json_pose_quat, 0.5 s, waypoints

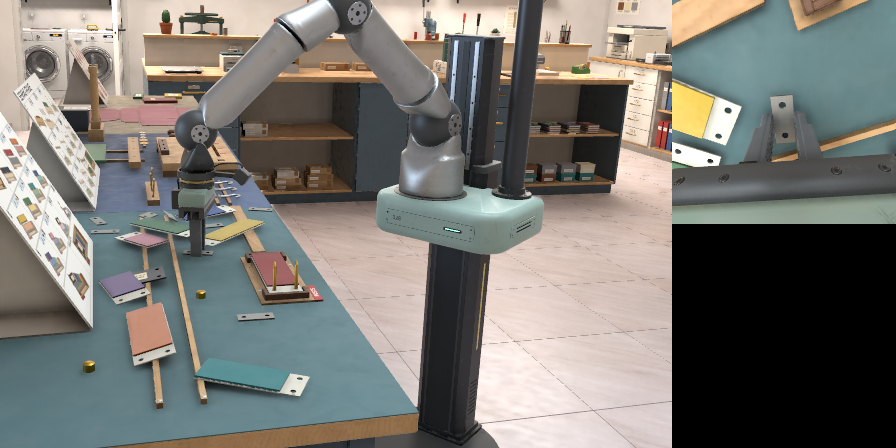R 580 -190 13, 0 0 -100, 81 58 0, 21. Camera 1545 837 471, -78 -57 -28, -60 80 4
{"arm": {"position": [0.580, -0.190, 0.013], "rotation": [0.000, -0.458, -0.889, 0.001], "gripper": 0.021}}

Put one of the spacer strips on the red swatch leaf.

{"arm": {"position": [0.599, -0.107, 0.055], "rotation": [0.003, -0.420, -0.908, 0.001], "gripper": 0.016}}
